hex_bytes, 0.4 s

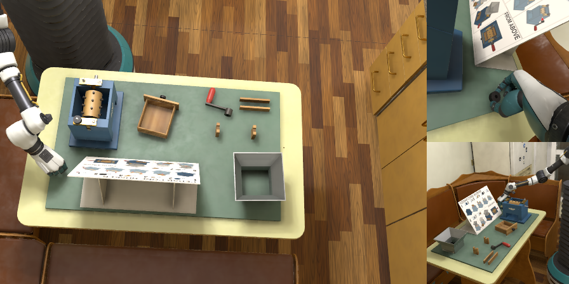R -430 1790 546, 0 100 0, 79 0 -61, 10, tips 15 29 124, 15 65 125, 7 44 72, -10 40 63, -21 40 57. Base. Camera 1817, 7 94 34, 100 -8 0

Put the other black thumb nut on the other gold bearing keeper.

8057F6758800800800FFF8008008008008008008028037CB8027FE7CD7F98017EA800800800
